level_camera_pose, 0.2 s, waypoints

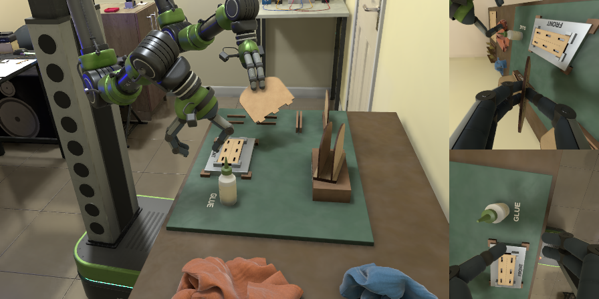R -77 439 774, 0 100 1, -100 0 -4, 51, tips 0 -34 131, 12 33 132, -12 33 132. L 68 387 1027, 14 55 -82, -1 83 55, 0, tips 0 8 145, 12 -7 146, -12 -7 147. Base. Camera 561, -3 49 87, 100 5 0
R481610443500600501400500496051t500500500i500500500m500500500 L517597507514555418499583555000t500500500i500500500m500500500 B500500500

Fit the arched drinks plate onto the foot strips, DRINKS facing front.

R481610443500600500400500497051i500500501m500499501 L509597500522556420459580544000t500476487i500519490m500520489
